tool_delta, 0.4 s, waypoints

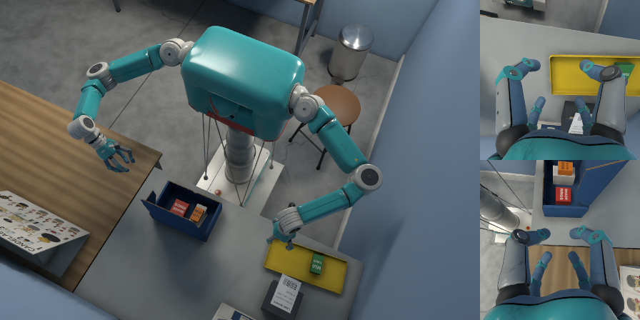R -406 1233 577, 57 76 -31, -79 40 -47, 44, tips 0 -29 123, 28 0 123, 0 29 123, -29 0 123. L 185 1316 329, 0 100 1, 89 0 45, 79, tips 0 46 123, 46 0 123, 0 -46 123, -46 0 123. Base. Camera 1435, 2 90 44, 100 -2 0

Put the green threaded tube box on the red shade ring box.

R500500500500500500499t500500500i500500500m500500500r500500500 L367582532500500498501i500500500m500500500r500500500 B500500500
